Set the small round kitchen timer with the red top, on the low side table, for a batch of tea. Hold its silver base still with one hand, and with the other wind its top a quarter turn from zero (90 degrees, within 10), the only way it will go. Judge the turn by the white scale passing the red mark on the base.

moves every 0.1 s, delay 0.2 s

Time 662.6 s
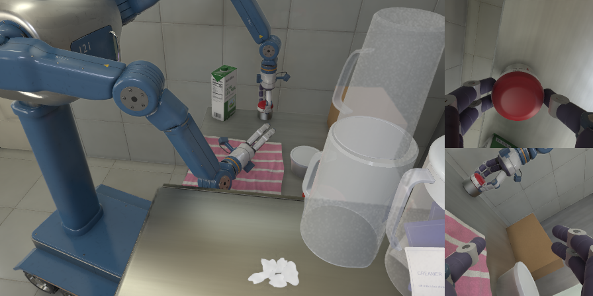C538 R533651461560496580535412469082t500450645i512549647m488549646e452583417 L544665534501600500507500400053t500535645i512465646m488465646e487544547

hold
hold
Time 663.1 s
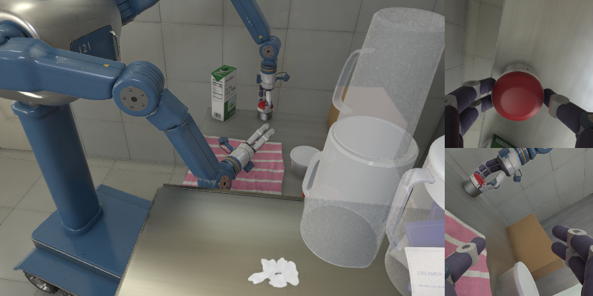C538 R532651461560496580535412469082t500450645i512549647m488549646e452583417 L544666534502600500507500400053t500535645i512465646m488465646e487544547

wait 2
Lt500467489i500527493m500527493
Lt500484497i500513498m500513498
Lt500501500i500500501m500500501
Lt500502500i500498500m500498500
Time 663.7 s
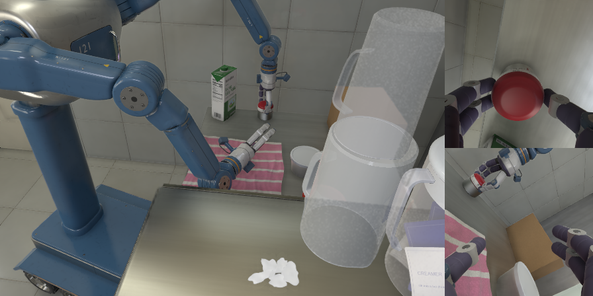C538 R532651461560496580535412469082t500450645i512549647m488549646e452583417 L544665535502600500507500400053t500535645i512465646m488465646e487544547

Lt500504500i500496500m500496500
Lt500511500i500489499m500489499
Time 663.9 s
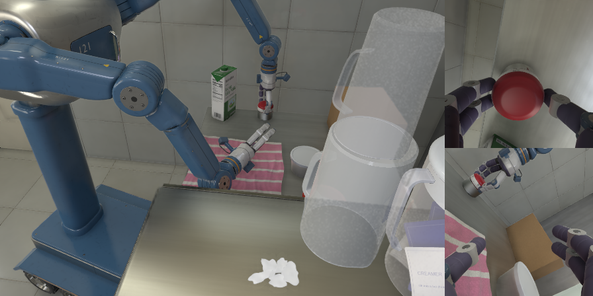C538 R532651461560496580535412469082t500450645i512549647m488549646e452583417 L544665535502600500507500400056t500537645i512464647m488464647e487544547

Lt500514500i500488500m500487500
Lt500509500i500492500m500492500
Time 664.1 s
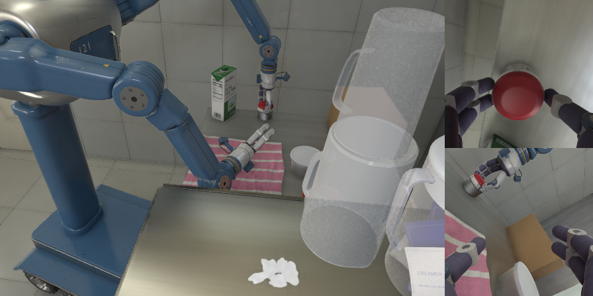C538 R532651461560496580535412469082t500450645i512549647m488549646e452583417 L544665535502600500507500400060t500539645i512462647m488462647e487544547

Lt500503500
hold
